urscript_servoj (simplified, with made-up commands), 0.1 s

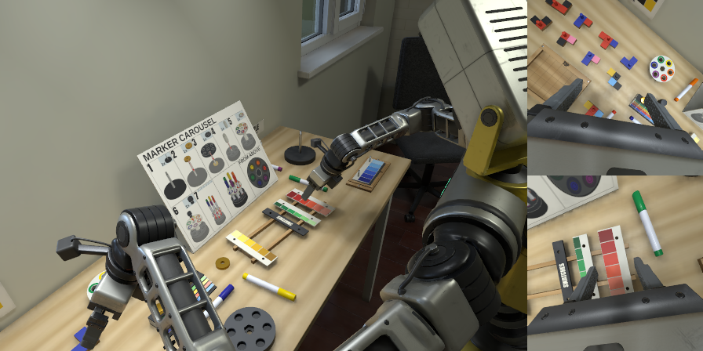R joints 73 48 -88 114 -131 78 77, 483 -185 62, 45 -5 -89, -11 -99 0, 65. L joints 52 70 -31 99 -122 94 45, 491 478 222, 43 25 -87, 50 -87 0, 110. Torso joints 364. Base. Camera 46 621 732, 51 -66 -56, -80 -60 -3
right: servoj([1.2799, 0.8306, -1.5347, 1.9822, -2.2842, 1.3627, 1.3401])
right: rq_move(105)
left: servoj([0.9145, 1.2289, -0.5335, 1.7310, -2.1246, 1.6432, 0.7776])
left: rq_move(0)
set_torso([0.364])
set_base([0.000, 0.000, 0.0000])

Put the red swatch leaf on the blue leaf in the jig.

right: servoj([1.2758, 0.8273, -1.5359, 1.9722, -2.2879, 1.3561, 1.3382])
